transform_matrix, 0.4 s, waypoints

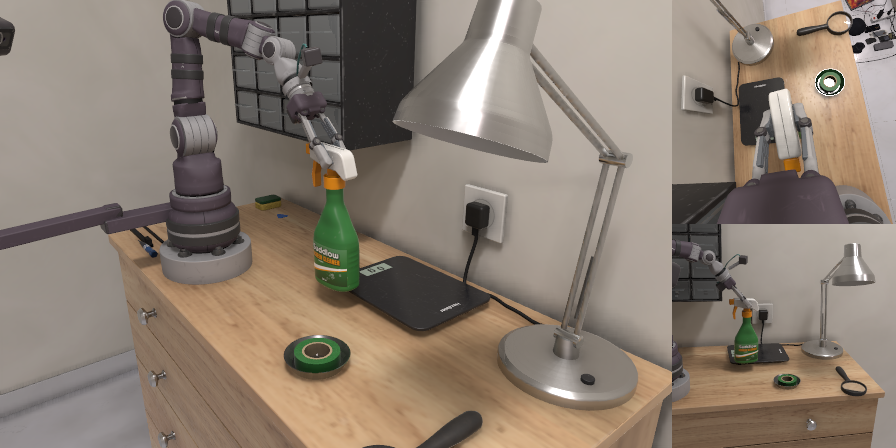R 272 105 968, 64 7 -76, 9 -100 -1, 24. Camera 897 -348 1142, -76 55 -34, 59 80 -2
matrix: 0.761 0.093 0.642 0.272 0.067 -0.996 0.066 0.105 0.645 -0.007 -0.764 0.968; gripper: 0.024

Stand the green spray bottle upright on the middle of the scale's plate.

matrix: 0.693 0.399 0.600 0.304 0.296 -0.917 0.269 0.141 0.658 -0.008 -0.753 0.981; gripper: 0.015
